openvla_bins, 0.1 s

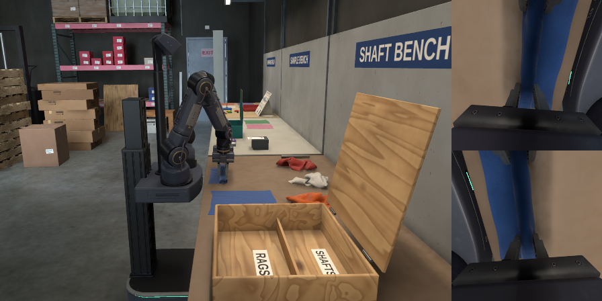R -15 127 1832, -2 97 23, 100 2 1, 26. L -16 94 1970, -2 97 23, -100 -1 -2, 26. Base. Camera 1374, -1 -97 -23

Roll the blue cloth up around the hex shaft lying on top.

127 128 128 128 131 115 0 127 128 128 127 131 116 0 128 128 128
